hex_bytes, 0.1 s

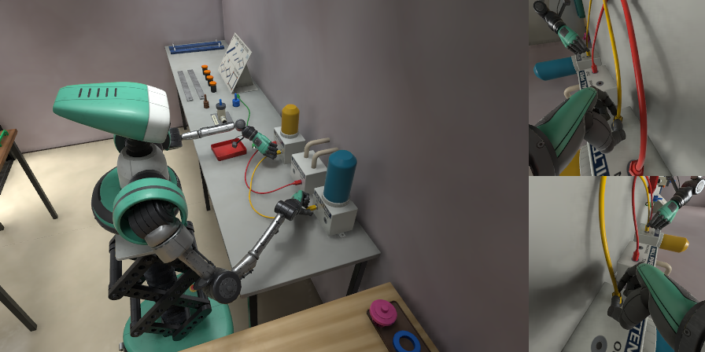R 187 966 938, 79 57 22, -33 10 94, 2, tips 19 34 105, 18 59 106, 6 44 74, -10 40 66, -21 39 59. L 58 964 1318, 77 57 29, -29 -8 95, 1, tips 19 -35 104, 19 -58 106, 6 -43 73, -10 -40 64, -21 -39 58. Base. Camera 1015, 0 64 76, 100 0 0

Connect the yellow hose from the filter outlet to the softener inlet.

7E37FB833800800800FFF7F68257F27FF7E47F080080080080080080080D8007F37E680B838800800800FFF8008008007F780180D8008008008008008008008008007FC800801
